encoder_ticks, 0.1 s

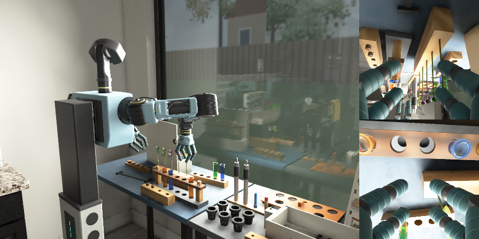R joints 101 53 -116 121 86 -69 -26, 406 -173 202, 4 4 -100, -5 100 4, 23, tips 19 -20 131, 19 19 131, -19 20 131, -19 -19 131. L joints 83 83 -109 125 -71 37 37, 382 179 201, 15 -65 -74, 97 24 0, 39, tips 19 28 131, 19 -28 131, -19 -27 131, -19 27 131. Torso joints 806. Base. Camera -636 -1184 673, 69 70 -18, 71 -71 -2
3198,2646,729,3419,3025,1267,1757,23,19,-20,131,19,19,131,-19,20,131,-19,-19,131,2990,2992,811,3474,1236,2471,2467,39,19,28,131,19,-28,131,-19,-27,131,-19,27,131,806,0,0,2048

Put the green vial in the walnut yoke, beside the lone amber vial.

3175,2654,732,3275,3043,1281,1589,23,19,-19,131,19,19,131,-19,20,131,-19,-20,131,2990,2992,811,3473,1237,2471,2467,39,19,27,132,19,-27,131,-19,-27,131,-19,27,131,806,0,0,2048
